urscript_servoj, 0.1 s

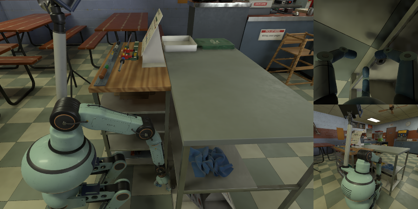R joints 2 95 63 7 -2 5, 457 -25 112, 17 -2 -99, 96 -24 17, 46, tips 0 -31 132, 27 16 132, -27 16 132. Torso joints 8. Base. Camera 201 -716 1332, 23 80 -56, 96 -28 0
servoj([0.0376, 1.6509, 1.1075, 0.1250, -0.0298, 0.0849])
rq_move(172)
set_thumb([0.000, -0.031, 0.132])
set_index([0.027, 0.016, 0.132])
set_middle([-0.027, 0.016, 0.132])
set_torso([0.008])
set_base([0.000, 0.000, 0.0000])

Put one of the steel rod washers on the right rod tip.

servoj([0.0426, 1.6508, 1.0688, -0.0048, 0.0563, 0.2183])
